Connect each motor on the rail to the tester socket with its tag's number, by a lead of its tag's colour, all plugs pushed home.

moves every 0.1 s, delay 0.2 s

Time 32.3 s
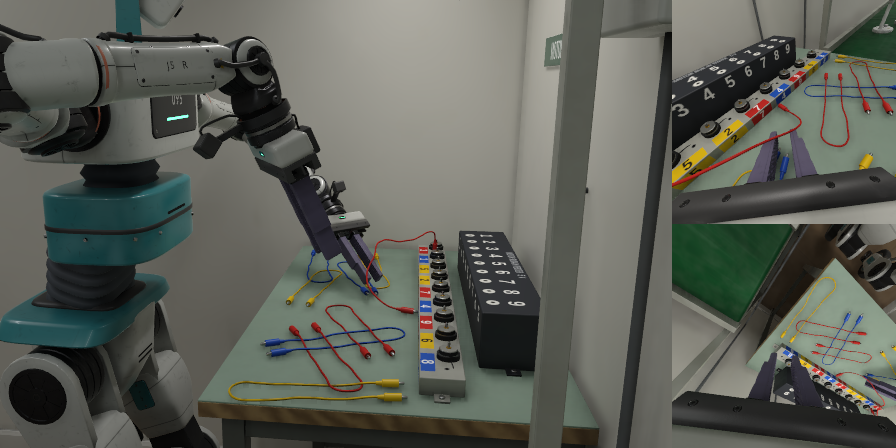C513 R499560454539591516461500592026e421503388 L522609575549562438421501439022e437529656

L497482500519517486500
L496477502523522483500
L495474503526526482500
L493474504527528482500
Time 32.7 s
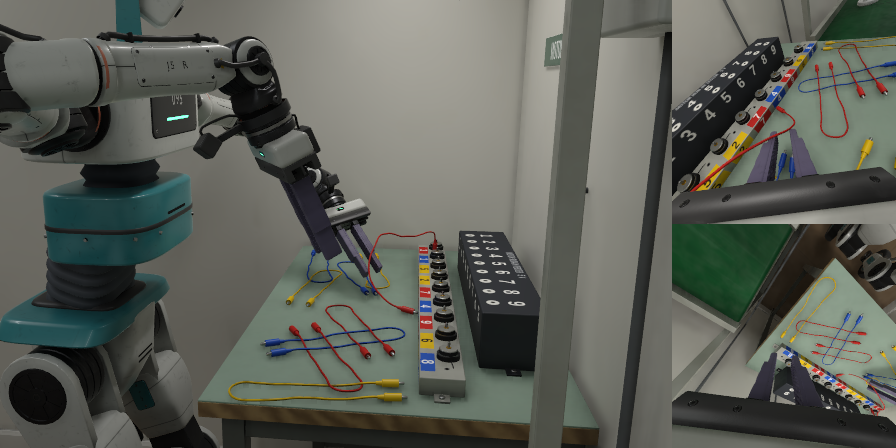C513 R499560454539591516461500592026e421503388 L521603575547567443413527459022e436524657

L492474504527530483500
L491474504526531484500
L491475505526531485500
L490475505525532487500
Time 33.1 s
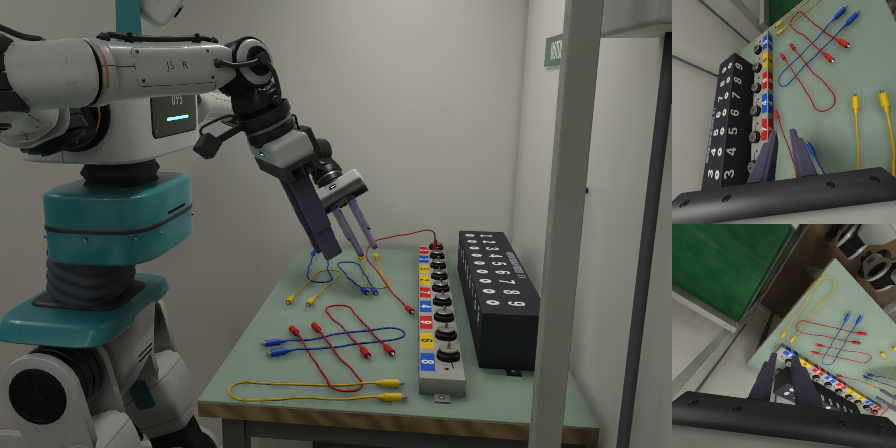C513 R499560454539591516461500592026e421503388 L518591577544577453419556516022e434520658

L489475505525533488500
L489475505524533489500
L489475505524534490500
L488476506524535491500
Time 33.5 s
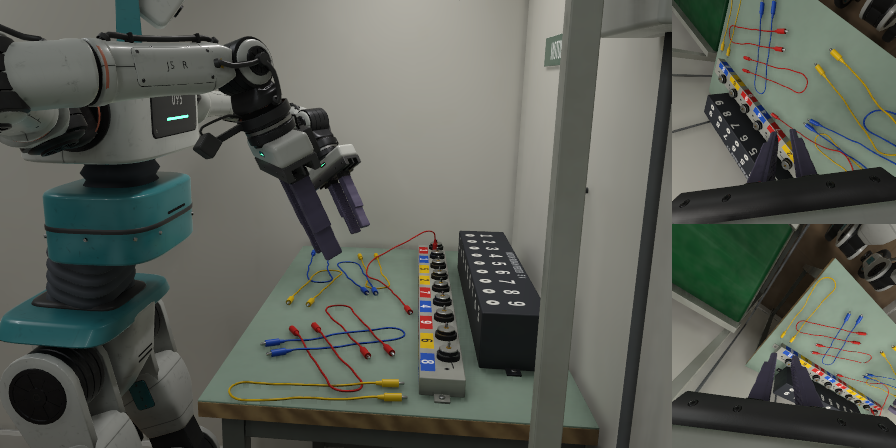C513 R499560454539591516461500592026e421503388 L514581579540584463448554566022e434518658

L488477506523535493500
L489478506521534495500
L489480505519531496500
L491484504515526497500e510495498
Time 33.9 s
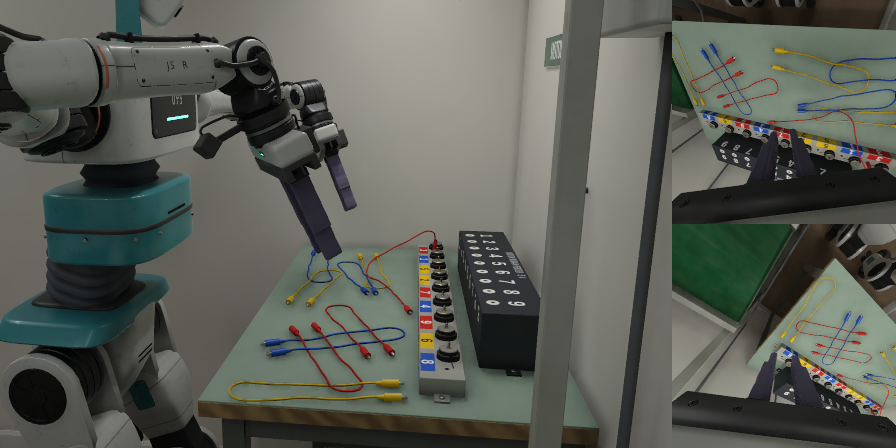C513 R499560454539591516461500592026e421503388 L508568582535591476505524597022e439518656

L493487503511520498500
L495491503508513499500
L497496502505508500500
L499498501502504500500
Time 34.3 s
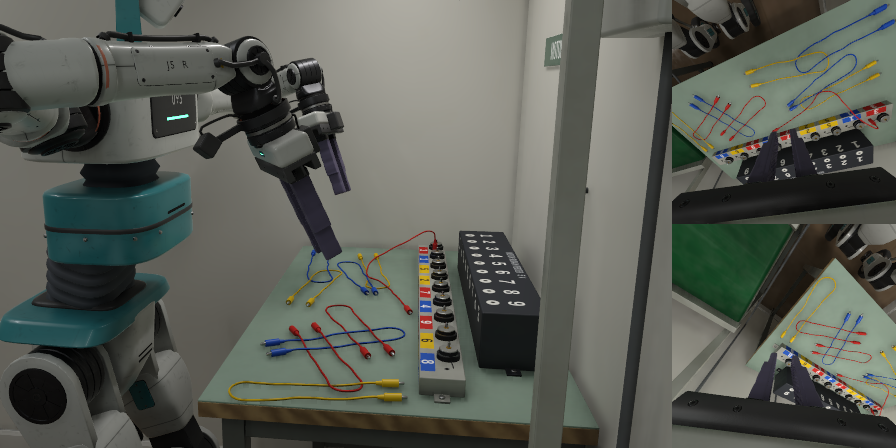C513 R499560454539591516461500592026e421503388 L504561584532593483540503592022e442516655

L500499500
hold
hold
hold
